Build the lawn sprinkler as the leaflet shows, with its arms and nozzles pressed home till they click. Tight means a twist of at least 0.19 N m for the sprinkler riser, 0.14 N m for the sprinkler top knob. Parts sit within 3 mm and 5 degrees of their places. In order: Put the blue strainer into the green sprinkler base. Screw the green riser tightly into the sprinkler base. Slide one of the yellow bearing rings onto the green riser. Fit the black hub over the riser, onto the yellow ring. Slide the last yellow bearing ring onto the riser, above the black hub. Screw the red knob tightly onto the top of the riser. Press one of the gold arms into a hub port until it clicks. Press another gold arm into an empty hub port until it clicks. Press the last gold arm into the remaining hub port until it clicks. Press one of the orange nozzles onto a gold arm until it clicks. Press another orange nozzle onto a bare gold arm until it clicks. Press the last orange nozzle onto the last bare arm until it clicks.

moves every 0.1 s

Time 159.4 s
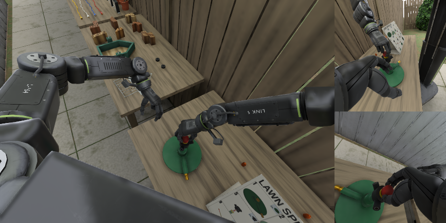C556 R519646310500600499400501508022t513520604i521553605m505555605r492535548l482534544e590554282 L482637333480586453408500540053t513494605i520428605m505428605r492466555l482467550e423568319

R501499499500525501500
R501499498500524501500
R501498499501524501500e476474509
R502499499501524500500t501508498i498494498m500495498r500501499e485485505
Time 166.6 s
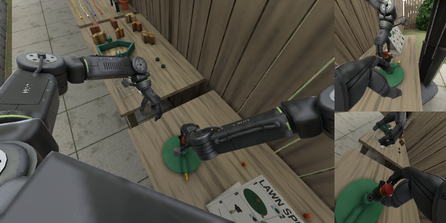C556 R519646310501600499471501596037t513514605i520564605m506564605r491534550l482533546e586559284 L482637333480586453408500540053t513494605i520428605m505428605r492466555l482467550e422568319

R500498500501434501500i500501500r500499504l500500502
R500498499500434501500i500499500m500499500r500500504l500500501
R500498499500434501500l500500501
R500498498500434501500r500500502l500500501
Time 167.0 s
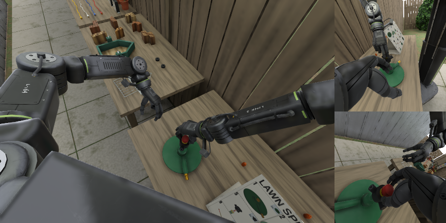C556 R519646310500600500412500548035t513516604i520563605m506563605r491534554l482533547e587547284 L482637333480586453408500540053t513494605i520428605m505428605r492466555l482467550e422568319

R501498498500434501500l501500501e471484512
R501498498500434500500l501500501e474500511
R502499498500434499500l500500501e483518508
R503500497499435498500l500500501e487532506 Le503502501
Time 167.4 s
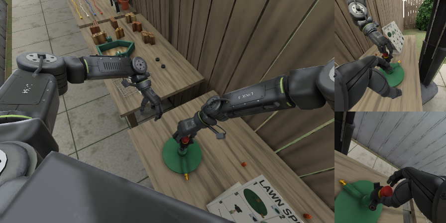C556 R518646310499600501404499471036t513515604i520563605m506563605r491533555l482533548e579545287 L482637332480586453408500540053t513494605i520428605m505428605r492466555l482467550e423568319

R504500498500435498500i500499500m500498500l500500502e488542504
R505500499500435498500t499500500i500495500m500495500e482545504
R504500499500437498500m500495500e473540505
R504500500500453498500i500496500m500495500
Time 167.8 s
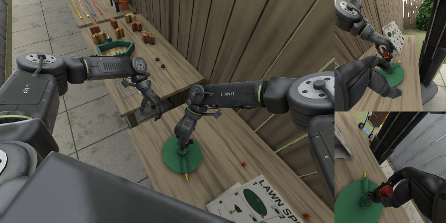C556 R519646309499600500451500413031t512515604i520559605m506558605r491533555l482533550e573559289 L482637332479586453408500540053t513494605i520428605m505428605r492466555l482467550e422568318

R502499499500474499500i500496500m500495500
Ri500496500m500495500
Ri500496500m500494500
Ri500495500m500500499
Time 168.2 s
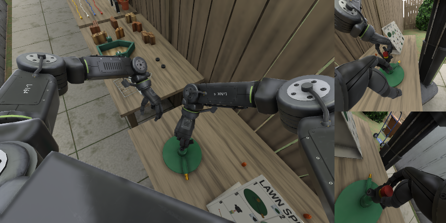C556 R520646309500600500464500407027t512515604i520555605m506555606r491533555l482533550e570561290 L482637332480586453408500540053t513494605i520428605m505428605r492466555l482467550e423568319

Ri500495500
Rt500501500i500499500m499497499
R501500500500501500500t501506500i499498499m499494499r500500499l500500499
R501500499500505500500t501511498i499496498m499492498r500500498l500500498
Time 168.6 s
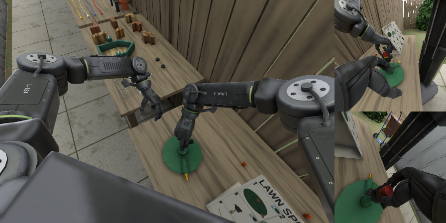C556 R520646310500600500463500407024t513518604i520554605m505555606r491533555l482533550e570561290 L482637333480586453408500540053t513494605i520428605m505428605r492466555l482467550e423568319

R501500499500521500500t501514498i499494498m500491497r500500497l501500498
R501500499500540500500i499494498l501500498e537509487
R501500500500555500500i499493498m500490496r500500498l501501498e550510480
R502499500500563500500t501512497r500500498
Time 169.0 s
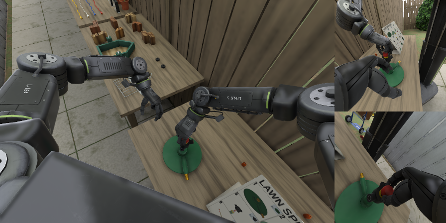C556 R519646309501600500425501434022t512519604i520553605m506554606r492533552l482534547e580563286 L482637333480586453408500540053t513494605i520428605m505428605r492466555l482467550e423568319

R502499500501565500500r500500498l500500498
R502499500501564501500r500500498l500500498
R502499500500553502500
R502499499500539502500t502510498r500501498l500500498
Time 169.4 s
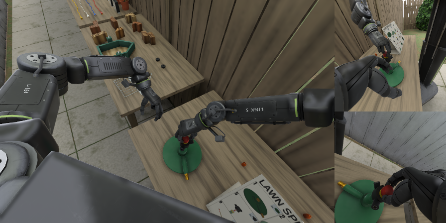C556 R519646310501600500400501498022t512520604i520553605m506555606r492533550l482534545e591556282 L482637333480586453408500540053t513494605i520428605m505428605r492466555l482467550e423568319

R502499499500529501500
R502499499500524500500
R501499498500523500500m499489496r500501498l500501499
R501499498500523501500e477475509
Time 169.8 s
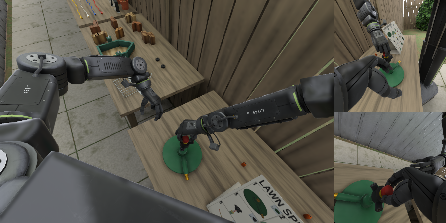C556 R519646310500600500404500528022t513519604i520553605m505554606r492535548l482534543e585545285 L482637333480586453408500540053t513494605i520428605m505428605r492466555l482467550e423568319

R502499499500525500500e485483505
R504499499500528499500
R504499499500530498500t502510498i499495499m500491497r500501499e494496502
R504499498501532499500t501509498e498502501
